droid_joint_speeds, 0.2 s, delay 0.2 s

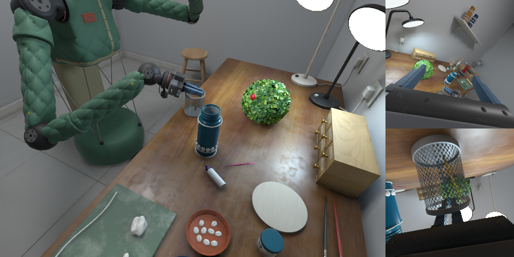R joints 29 37 -30 120 19 -53 30, 832 -174 102, 90 32 -28, -34 94 0, 9. L joints 59 55 -37 131 53 -43 -124, 714 147 409, 73 -68 -7, -61 -70 37, 110. Torso joints 511. Camera 1097 -827 530, -30 69 -66, 90 44 5

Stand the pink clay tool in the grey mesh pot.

[0.00, 0.00, 0.00, 0.00, 0.00, 0.00, 0.00, 0.78, 0.00, 0.00, 0.00, 0.00, 0.00, 0.00, 0.00, 0.00, 0.000]
